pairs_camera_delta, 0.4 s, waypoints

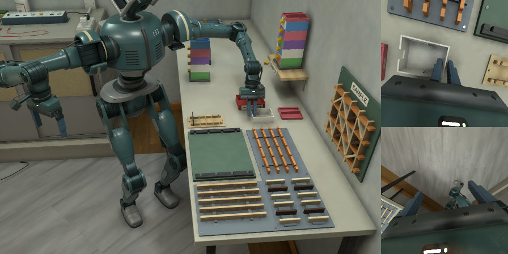R -474 4 1219, 2 81 59, -86 -28 42, 110. L 282 -62 1660, 2 96 27, -100 3 -4, 14. Base. Camera 960, -1 -81 -59

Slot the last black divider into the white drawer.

L: position x=+0 y=-15 z=-11 | base forward=+0 left=+0 turn_left=+0.0
